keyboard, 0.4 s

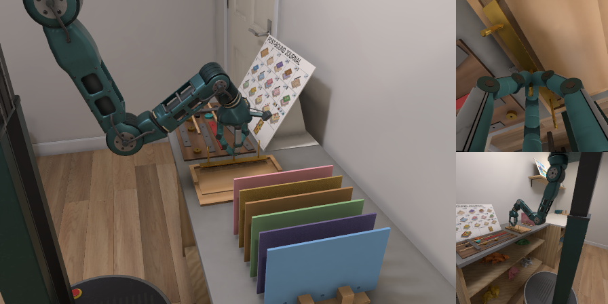R 16 565 1012, 0 100 1, -72 0 -70, 0, tips 0 -9 152, 6 3 152, -7 4 152. Base. Camera 630, 0 49 87, 100 0 0

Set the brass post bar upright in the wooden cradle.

> f4 s2
